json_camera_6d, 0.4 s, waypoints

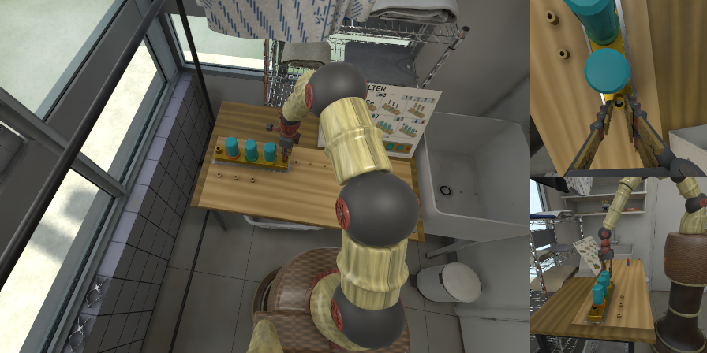R 91 -96 1132, 0 44 90, 32 -85 42, 23. Base. Camera 1070, 0 -44 -90
{"arm": {"position": [0.091, -0.096, 1.132], "rotation": [-0.949, -0.286, 0.135, 0.316, -0.851, 0.419], "gripper": 0.023}, "base": [0.000, 0.000, 0.000]}

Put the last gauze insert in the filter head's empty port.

{"arm": {"position": [0.092, -0.099, 1.125], "rotation": [-0.949, -0.287, 0.133, 0.316, -0.851, 0.420], "gripper": 0.027}, "base": [0.000, 0.000, 0.000]}
